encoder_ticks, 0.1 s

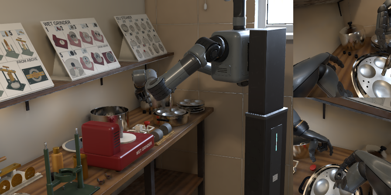R joints 28 25 -48 120 20 -82 68, 495 47 995, -11 34 -93, 99 11 -8, 9, tips 16 26 124, 25 60 126, 6 44 67, -13 41 59. L joints 19 53 -30 110 60 -56 24, 561 174 931, -15 -30 -94, -93 37 4, 42, tips 17 -3 123, 27 -89 125, 6 -35 77, -13 -40 67. Torso joints 729. Base. Camera -1095 1672 1473, 72 -65 -22, -68 -74 -4
2363,2335,1504,3415,2279,1118,2820,9,16,26,124,25,60,126,6,44,67,-13,41,59,2266,2648,1702,3297,2736,1416,2317,42,17,-3,123,27,-89,125,6,-35,77,-13,-40,67,729,0,0,2048

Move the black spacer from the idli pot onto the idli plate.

2361,2336,1504,3415,2278,1122,2819,0,18,32,123,24,53,124,6,44,68,-13,41,60,2266,2648,1702,3298,2736,1416,2317,42,17,-4,124,27,-88,125,6,-35,77,-13,-41,67,729,0,0,2048
